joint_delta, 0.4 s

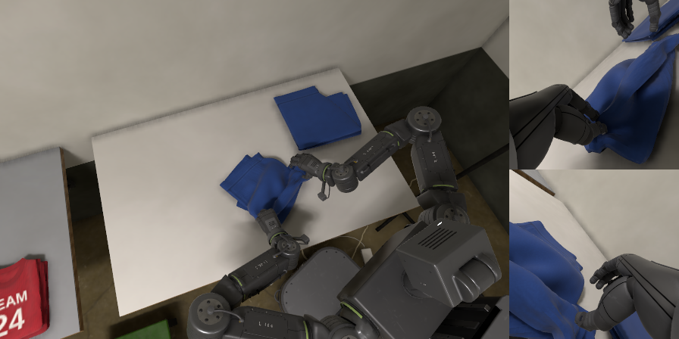R joints 91 49 -103 135 27 -76 91, 482 -104 89, 30 4 -95, 94 14 30, 45, tips 13 11 104, 18 68 105, 4 68 105, -11 68 102, -23 70 91. L joints 104 43 -129 142 10 -68 107, 436 84 52, 32 -11 -94, -89 30 -34, 0, tips 17 -35 104, 18 -49 107, 1 -42 105, -11 -38 102, -23 -40 92. Torso joints 620. Base. Camera 276 303 1080, 29 -27 -92, -67 -74 1

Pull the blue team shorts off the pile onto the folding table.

R556437529340684566392499t500500500i500501500m500500499r500500500l500499500 L501500500500502501499500t503461471i497534482m503511493r500499500l500500500 T499
